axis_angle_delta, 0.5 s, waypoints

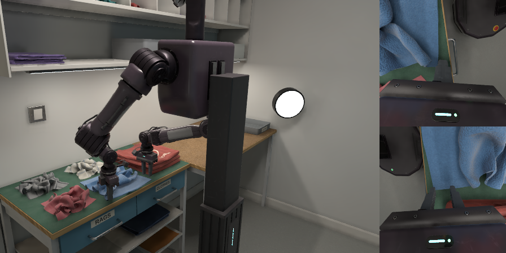R 421 -109 839, 0 0 -100, 100 10 0, 32. L 395 160 823, 0 0 -100, -97 26 0, 0. Base. Camera -584 894 1517, 56 -78 -28, -80 -59 3

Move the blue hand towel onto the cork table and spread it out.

right position: 0.0 0.0 -1.4; rotation: 0.12 -0.84 -0.52 0.1
left position: 2.1 -0.6 -0.4; rotation: -0.31 -0.95 0.07 0.1; gripper: 0.2
base: 0.0 0.0 0.0
